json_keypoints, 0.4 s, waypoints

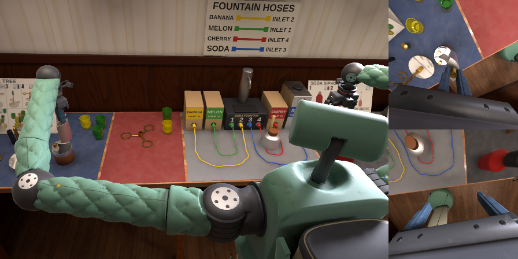R 510 -387 338, 0 0 -100, 0 -100 0, 110. L 704 808 269, 0 0 -100, -77 -64 0, 16. Base. Camera -377 442 1020, 77 -17 -61, -17 -98 5
{"right": {"points": [510.0, -387.1, 458.4, 509.8, -322.2, 338.3, 509.8, -452.2, 338.4]}, "left": {"points": [704.0, 808.3, 389.4, 690.1, 796.3, 269.5, 717.4, 819.1, 269.3]}, "base": [0.0, 0.0, 0.000]}

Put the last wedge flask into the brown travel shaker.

{"right": {"points": [510.3, -387.2, 458.1, 510.1, -322.2, 338.1, 510.1, -452.2, 338.0]}, "left": {"points": [707.6, 827.2, 368.2, 699.8, 821.5, 248.2, 716.2, 833.0, 248.3]}, "base": [-0.1, 0.0, 0.000]}
